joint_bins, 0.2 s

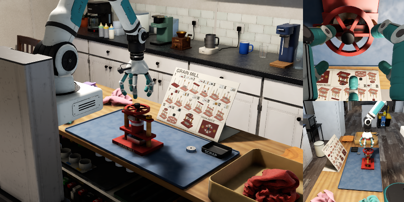R joints -7 26 116 0 38 -24, 529 55 260, 0 -1 -100, 85 52 0, 94, tips 0 -55 147, 52 -17 147, 32 44 147, -32 44 147, -52 -17 147. Torso joints 880. Base. Camera -710 -1021 804, 73 59 -34, 63 -78 0

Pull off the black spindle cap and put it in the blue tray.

130 127 131 128 126 126 122 128 133 128 122 130 128 125 124 128 131 124 128 134 130 128 128 128 128 128
